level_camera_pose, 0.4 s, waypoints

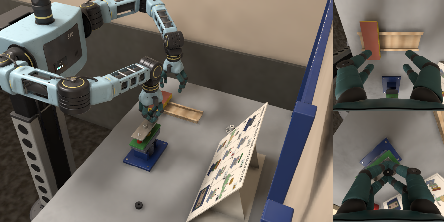R -50 877 1043, 0 100 0, 90 0 44, 0, tips 19 -2 130, 19 4 130, -19 1 129, -19 -5 131. L 38 885 1270, 0 100 0, 90 0 -44, 70, tips 19 43 131, 19 -43 131, -19 -43 131, -19 43 131. Base. Camera 1035, 1 63 78, 100 -1 0
R488719511500600500590500544000t500500500i500500500m500500500r500500500 L509721567500600500590500456070t500500500i500500500m500500500r500500500 B500500500

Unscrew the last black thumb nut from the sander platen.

R487719511500600500583500445016t499485501i500513501m500517502r500489501 L509721568500600500590500456071t500501500i500499500m500499500
